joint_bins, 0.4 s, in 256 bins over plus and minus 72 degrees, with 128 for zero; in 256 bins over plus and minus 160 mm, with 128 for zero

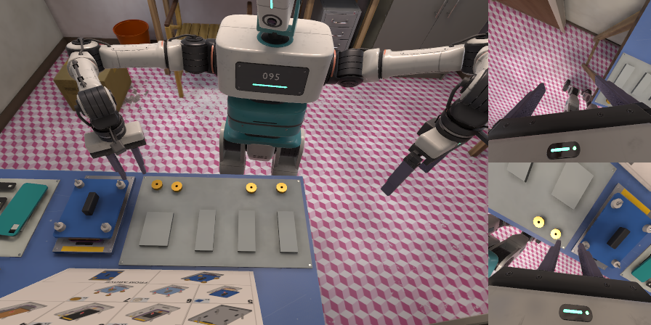R joints 103 75 -90 113 98 -101 9, 390 -372 101, 0 -1 -100, 48 -88 1, 44. L joints 146 62 -125 102 -63 102 -110, 398 354 217, 0 0 -100, 58 -81 0, 128. Torso joints 389. Base. Camera 797 -23 743, -60 -4 -80, -10 99 3

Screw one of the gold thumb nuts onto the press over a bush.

123 126 123 140 124 138 76 88 128 128 128 128 128 128 128 255 129 128 128 128
